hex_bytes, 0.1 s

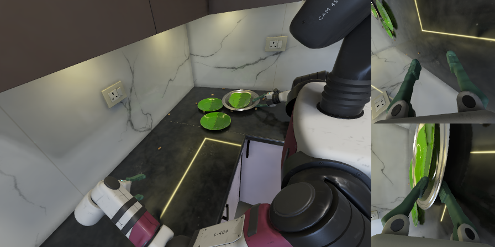R 386 611 992, -70 42 57, 33 91 -27, 22. L -258 527 364, 20 69 70, -20 72 -66, 60. Camera 642, -9 58 81, 99 15 0

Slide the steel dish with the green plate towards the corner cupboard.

801829772800800800C7A800800800800800800676
